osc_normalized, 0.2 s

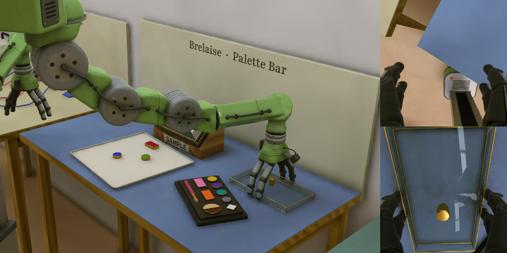R 464 -657 18, 0 0 -100, -83 56 0, 126, tips 19 -74 145, 18 71 146, -18 71 146, -18 -73 146. L 587 242 107, 0 0 -100, 0 -100 0, 126, tips 18 74 147, 18 -74 147, -18 -74 147, -18 74 147. Base. Camera -905 -784 772, 89 25 -38, 27 -96 1

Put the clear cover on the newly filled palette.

[-0.035, 0.048, 0.118, 0.002, 0.002, -0.028, -0.77, 0.000, 0.072, 0.023, 0.000, -0.096, 0.010, 0.000, -0.096, 0.010, 0.000, 0.111, 0.010, 0.000, 0.000, 0.000, 0.000, 0.000, 0.000, -1.00, 0.000, 0.000, 0.000, 0.000, 0.000, 0.000, 0.000, 0.000, 0.000, 0.000, 0.000, 0.000, 0.000, 0.000, 0.000]
